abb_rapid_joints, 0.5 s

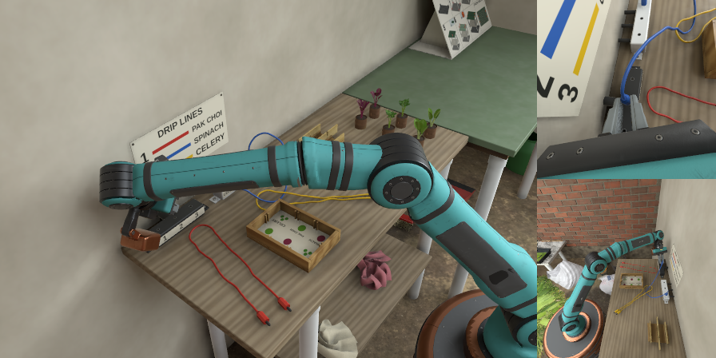R joints -51 37 61 -36 95 -70, 725 620 81, 33 -52 -79, -84 -54 0, 14. Camera -143 924 863, 64 -45 -63, -60 -80 -4
MoveAbsJ [-51.2,36.6,61.0,-35.7,95.1,-70.3], vmax, fine, tool0;
g_MoveTo 14.4;

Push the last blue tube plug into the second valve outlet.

MoveAbsJ [-51.3,36.7,62.7,-35.6,93.7,-69.1], vmax, fine, tool0;
g_MoveTo 0.3;
